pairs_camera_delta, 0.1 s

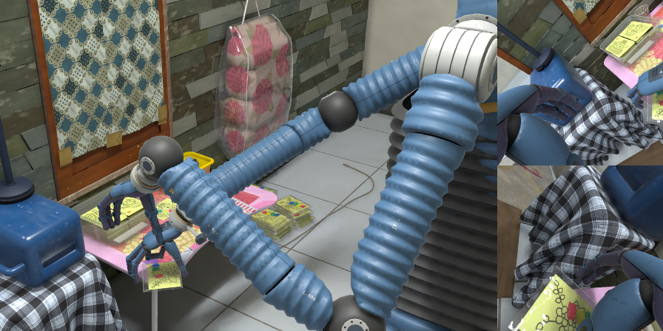R -230 285 1591, -4 89 44, -98 5 -18, 110, tips 15 -21 141, 24 103 143, 6 104 142, -9 31 70. L -244 144 1337, 0 89 45, 83 26 -50, 116, tips 15 27 139, 23 -111 142, 6 -111 142, -11 -112 137. Camera 1253, 1 -89 -45

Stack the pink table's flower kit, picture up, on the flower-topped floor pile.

R: position x=+4 y=+4 z=-8 rotation rx=+0.0 ry=+0.1 rz=+0.0 grip=-1 thumb thumb_x=+0 thumb_y=-1 thumb_z=+0 index index_x=+0 index_y=+0 index_z=+0 middle middle_x=+0 middle_y=+0 middle_z=+0 ring ring_x=+0 ring_y=+0 ring_z=+0 | L: position x=+0 y=+0 z=+0 rotation rx=+0.0 ry=+0.0 rz=+0.1
